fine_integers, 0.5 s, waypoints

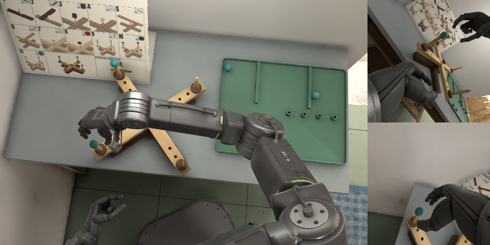R 454 93 216, -23 26 -94, 74 67 0, 44, tips 12 11 105, 20 67 105, 5 68 105, -9 34 56, -18 33 50. L 288 112 107, 1 -100 1, -91 0 41, 8, tips 12 -25 105, 13 -54 106, 6 -37 62, -8 -33 55, -18 -33 50. Base. Camera 186 -37 1130, 23 -10 -97, -40 -92 0
45357,9281,21622,-11364,-25745,-2066,4433,1215,1063,10473,2045,6707,10513,503,6805,10541,-858,3393,5589,-1783,3344,4986,28773,11159,10653,13726,-8799,9009,776,1232,-2492,10462,1261,-5356,10577,564,-3701,6228,-844,-3336,5505,-1789,-3259,4982,0,0,0

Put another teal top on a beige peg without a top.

45877,-11912,18612,-15655,-21179,-4711,4405,1220,1125,10473,2043,6723,10514,499,6814,10541,-863,3412,5589,-1797,3241,4970,28751,11022,10680,13747,-8820,9007,781,1224,-2495,10464,1206,-5380,10580,560,-3700,6180,-852,-3339,5512,-1764,-3258,4986,4,-3,-3
